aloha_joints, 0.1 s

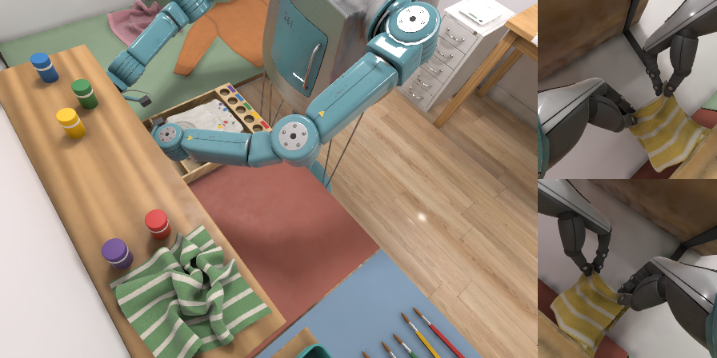R joints 54 16 -57 59 11 -15 47, 698 -72 154, 48 31 -82, 80 23 56, 0, tips 14 39 125, 22 52 126, 4 56 124. L joints 64 11 -82 56 -17 -27 97, 695 13 153, 51 -27 -82, -81 15 -56, 0, tips 15 -40 124, 21 -54 127, 5 -56 124. Torso joints 351. Base. Camera 631 557 866, -35 -39 -85, -84 52 11
[1.124, 0.191, -1.439, 0.975, -0.290, -0.467, 1.694, 0.00, 0.015, -0.040, 0.124, 0.021, -0.054, 0.127, 0.005, -0.056, 0.124, 0.935, 0.287, -0.996, 1.028, 0.187, -0.257, 0.819, 0.00, 0.014, 0.039, 0.125, 0.022, 0.052, 0.126, 0.004, 0.056, 0.124, 0.351, 0.000, 0.000, 0.000]

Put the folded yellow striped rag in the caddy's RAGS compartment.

[1.119, 0.178, -1.425, 0.941, -0.324, -0.440, 1.708, 0.00, 0.019, -0.068, 0.111, 0.019, -0.031, 0.116, 0.005, -0.051, 0.121, 0.924, 0.264, -0.961, 0.992, 0.153, -0.227, 0.819, 0.00, 0.018, 0.069, 0.110, 0.018, 0.029, 0.115, 0.005, 0.052, 0.121, 0.351, 0.000, 0.000, 0.000]
